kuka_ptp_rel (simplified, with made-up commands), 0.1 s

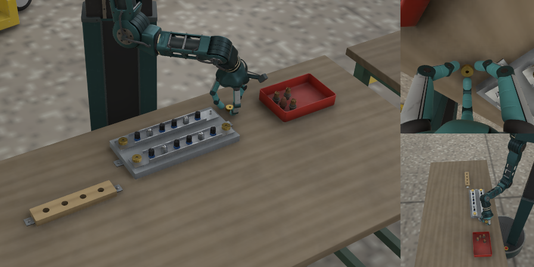R joints -66 1 95 37 -80 112, 155 332 19, 0 0 -100, 68 -74 0, 34, tips 0 -26 152, 22 13 153, -22 13 152. Torso joints 813. Base. Camera 1784 60 1229, -77 9 -63, 8 100 4

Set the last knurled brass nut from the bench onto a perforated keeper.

GRIP(34.1)
